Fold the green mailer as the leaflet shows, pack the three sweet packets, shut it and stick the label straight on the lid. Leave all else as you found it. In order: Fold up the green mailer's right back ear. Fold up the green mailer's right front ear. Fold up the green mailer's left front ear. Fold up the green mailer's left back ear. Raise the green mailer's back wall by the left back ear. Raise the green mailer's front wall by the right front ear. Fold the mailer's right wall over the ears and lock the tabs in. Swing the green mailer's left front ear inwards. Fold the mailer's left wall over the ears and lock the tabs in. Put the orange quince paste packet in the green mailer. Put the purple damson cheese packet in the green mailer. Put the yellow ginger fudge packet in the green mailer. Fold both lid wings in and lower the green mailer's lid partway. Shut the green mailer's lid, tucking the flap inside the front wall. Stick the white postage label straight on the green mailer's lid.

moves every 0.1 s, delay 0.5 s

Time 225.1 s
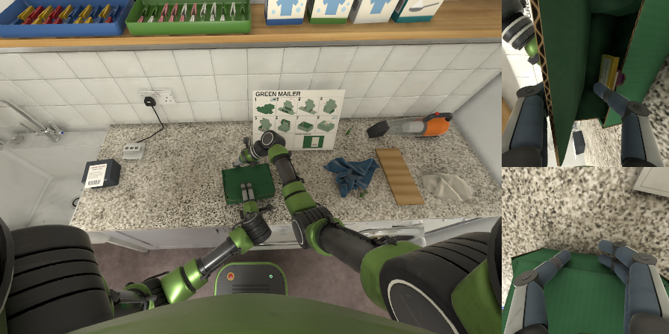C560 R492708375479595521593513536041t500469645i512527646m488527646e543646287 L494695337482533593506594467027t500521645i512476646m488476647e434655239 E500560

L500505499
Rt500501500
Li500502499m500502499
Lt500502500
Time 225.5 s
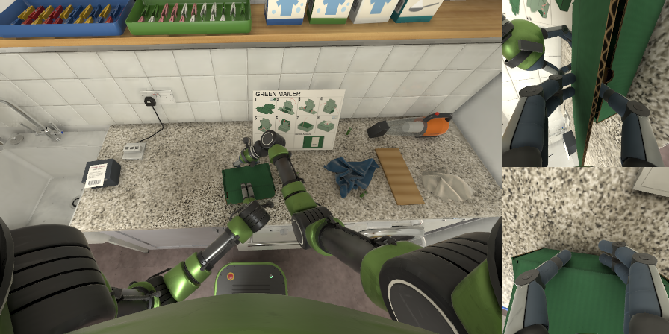C560 R492708375479595521593513536040t500470646i512527646m488528647e544647287 L495697336484552584510585449026t500522646i512478647m488478647e438656241 E500560

Lt500503500i500501499
Lt500503501
Rt500501499 Lt500504501m500501500
hold
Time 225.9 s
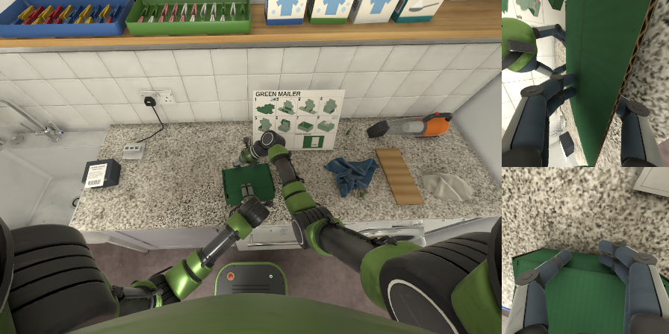C560 R492708375479595521593513536040t500470646i512527646m488528647e544647287 L495698336485556582510583445023t500520645i512479647m488480647e439656241 E500560

Lt500505501
hold
Lm500501500
Lt500505502i500500501
Lt500506502m500500499
Rt500500501
L500499497504500501500
L501495492510500502500t500507501
L502490487516500503500t500507502i500500499m500500501
Rt500501500 L503484482520500504500t500505501
L504478481521500504500t500499500
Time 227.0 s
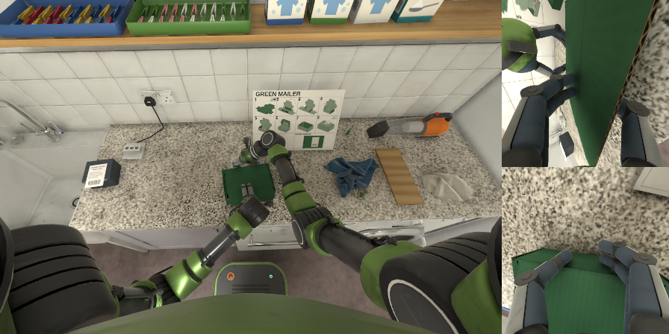C560 R492708375479595521593513536039t500471645i512527646m488528647e544647287 L495698336485556581510583445024t500521645i512479647m488480646e439656242 E500560

L503473483520500503500t500496499
L503471486518500503500t500495499
L502472491516500502500
L502476494513500502500
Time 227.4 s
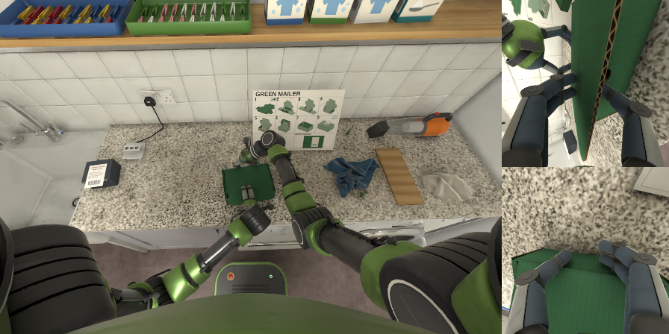C560 R492708375479595521593513536040t500470646i512527646m488528647e543647287 L495696334483546587508589454030t500527647i512479647m488479646e436656240 E500560

L501481497509500502500
L500486499
hold
hold
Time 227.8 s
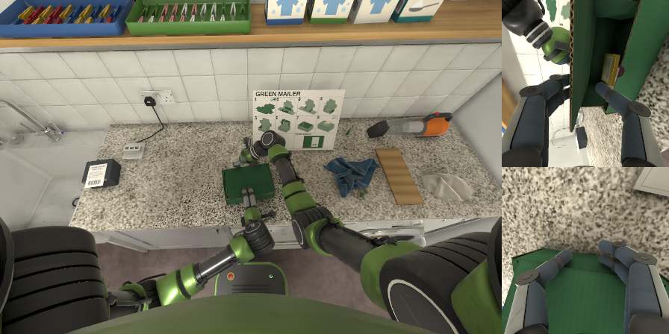C560 R492708375479595521593513536040t500471646i512527646m488528647e544647287 L496687329482526595505597475027t500523646i512479646m488479647e430655239 E500560

hold
hold
L501500497495500499500t500494500i500504501m500505500
L501500496490500498500
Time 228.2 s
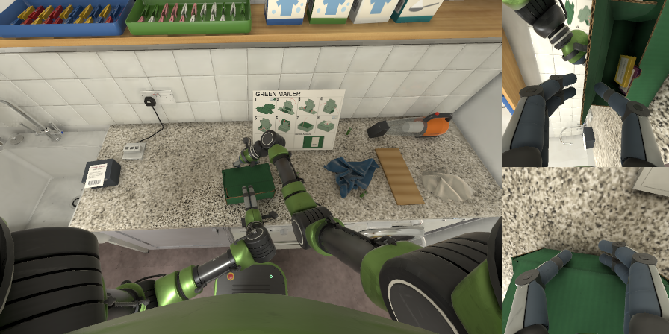C560 R492708375479595521593513536040t500471646i512527646m488528647e544647287 L496681328481516597503599484025t500522646i512479646m488479647e429655239 E500560

L501501495486500497500t500494500i500504500m500506500
L501501495485500497500t500494500i500506500m500506500
L501501496489500498500t500494500i500506500m500506500
Lt500494500m500506500
Lt500494500i500506500m500506500
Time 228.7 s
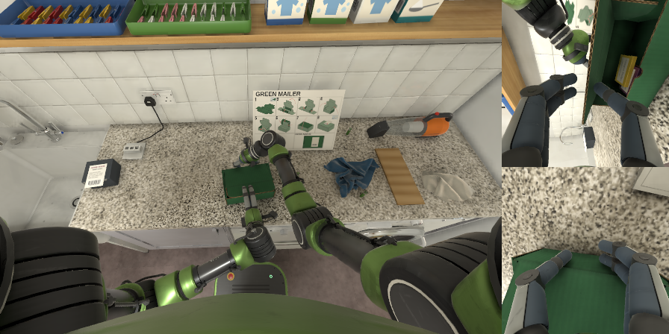C560 R492708375479595521593513536040t500471646i512527646m488528647e544647287 L496681328481519596503598482021t500520646i512480647m488481647e429655239 E500560

Lt500494500i500506500m500506500
Li500506500m500506500
Lt500498499i500503499m500502499
Lt500490494i500507496m500509495
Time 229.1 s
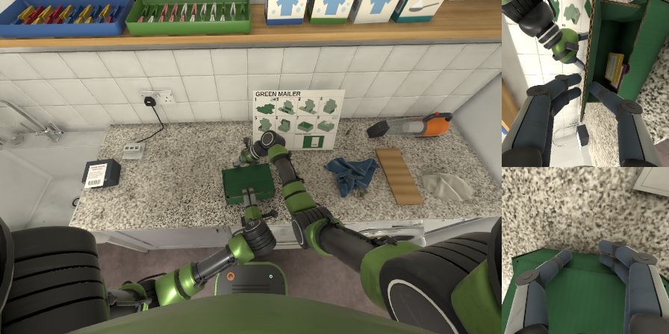C560 R492708375479595521593513536040t500471646i512527646m488528647e544647287 L497682327482533593506594468008t500512646i512486647m488488647e430655239 E500560

L500499500501500500500t500481489i500514493m500516492
L499494503506500501500t500475484i500519490m500521489
L499489506511500502500t500476486
L498487508515500503500
L498489509517500503500t500478487
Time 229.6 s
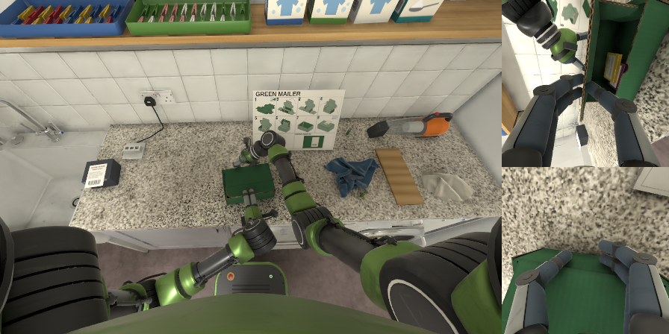C560 R492708375479595521593513536040t500471646i512527646m488528647e544647287 L497682327482534592506594467000t500509647i512491648m488492648e431655239 E500560

Rt500501499 L498494508518500503500
L499500507519500503500
L499507506519500504500
L499513505519500504500t500480489i500520489m500523488
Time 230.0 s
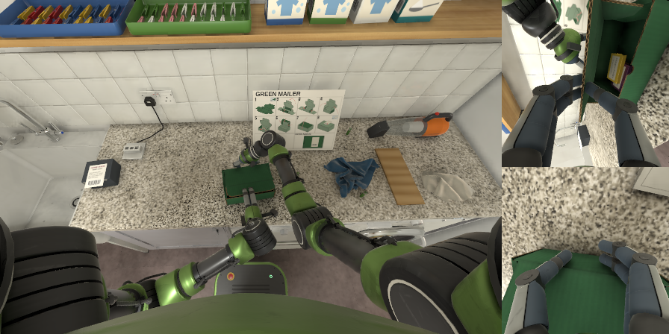C560 R492708375479595521593513536040t500471646i512527646m488528647e544647287 L496680328482529594505596471000t500506644i512492646m488492647e430655239 E500560

L499517506517501504500
L499519507515501503500t500483491i500523488m500525487
Rt500499501 L499516506510501502500t500485493i500525488m500527486
Lt500484491i500523489m500524488
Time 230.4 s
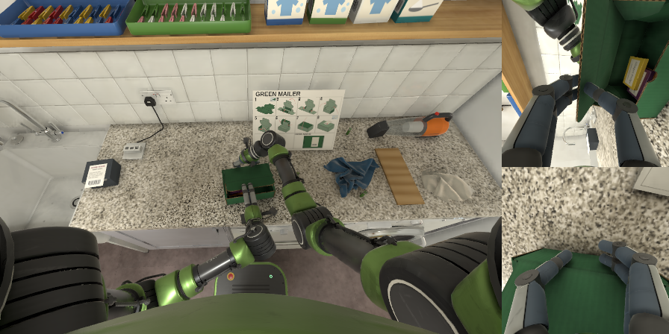C560 R492708375479595521593513536039t500471645i512527646m488528647e543647287 L496677331481510598502600490000t500505643i512491647m488491647e429655239 E500560

hold
hold
hold
Rt500499500m500499500
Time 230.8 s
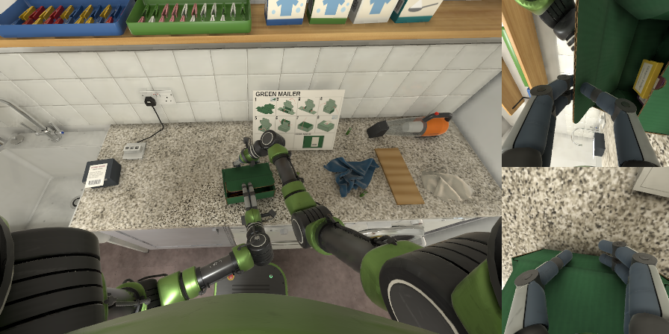C560 R492708376479595521593513535039t500472645i512527646m488528647e543646288 L496680333481489598498599511000t500500641i512488647m488488648e430655241 E500560

L498503504503499501500
L498503504509499502500
Rt500498500 L498504504515499503500
L498505503518500504500
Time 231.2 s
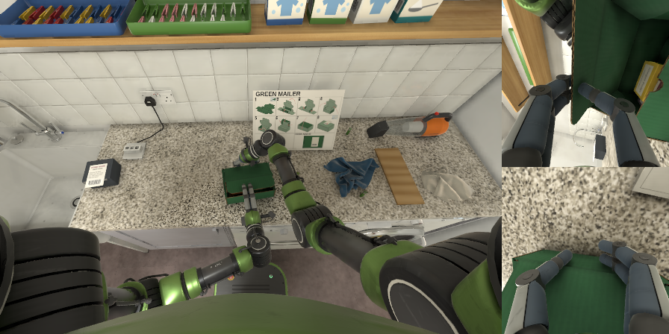C560 R492708376479595521593513536039t500472646i512527646m488528647e543646288 L496682333482484597497599516000t500498640i512486648m488487648e430655241 E500560

L499505503520500504500
L499505502519500504500
L499505502518500503500
L499505503517500503500
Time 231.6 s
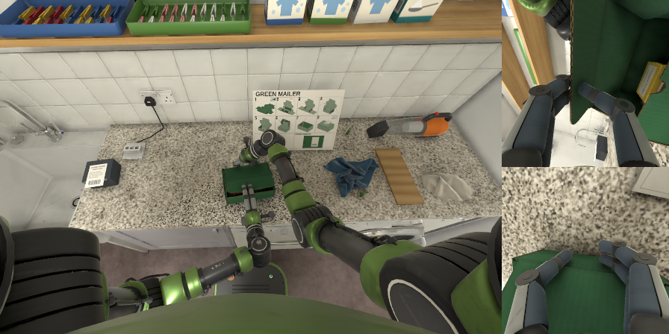C560 R492708376479595521593513536039t500471645i512527646m488528647e543646288 L496682333482478596496597522000t500498640i512486648m488486648e431655241 E500560

L499504503514500502500
hold
hold
hold
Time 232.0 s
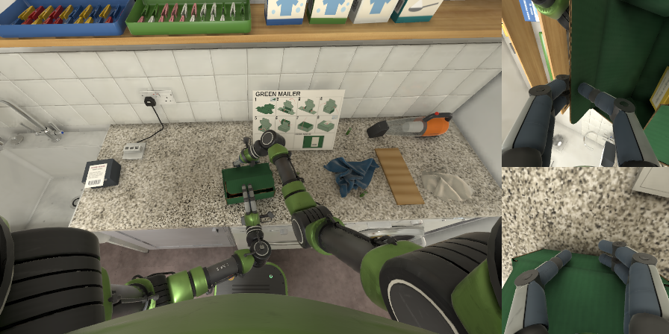C560 R492708376479595521593513536040t500471645i512527646m488528647e543646288 L496683333483457589492590542000t500498640i512486648m488486649e435656243 E500560

Rt500500501
hold
hold
L499498500
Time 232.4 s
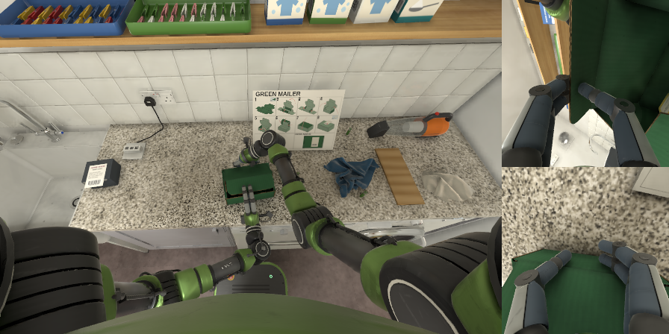C560 R492708375479595521593513536040t500470645i512527646m488528647e543646287 L495684333485445582490583554000t500498640i512486648m488486649e440656244 E500560

Rm500501500 L499497500
L499499502499499500500
L498502505497499499500
Rt500500499 L498505509495500499500
L497506511493500499500
L497508513491500499500
Rt500499500 L497508513491500498500
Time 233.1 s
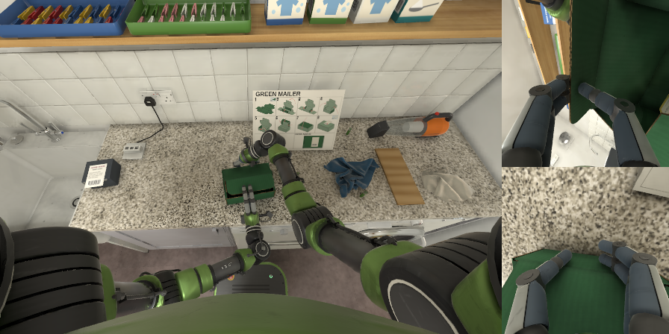C560 R492708375479595521593513536040t500471646i512527646m488528647e543646287 L495684333485444582490583555000t500498640i512486648m488486649e440656244 E500560

L497508513492500498500
L497507512493500499500
Rm500499500 L497506511
L497505510t500482489i500524489m500526488
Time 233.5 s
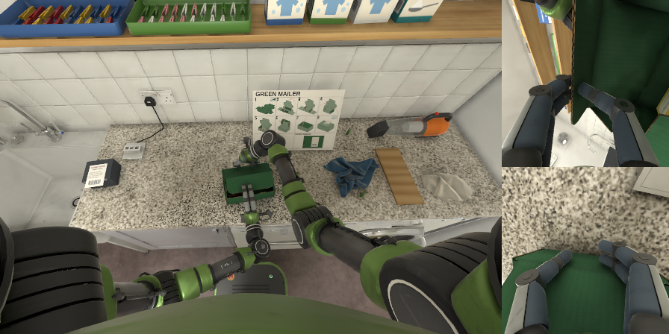C560 R492708376479595521593513536039t500471645i512527646m488528647e543646288 L495685335484448584491585551000t500498640i512486648m488486649e440656245 E500560

L498504508
L498503505498499499500
Lt500480487m500525489
Rt500499501
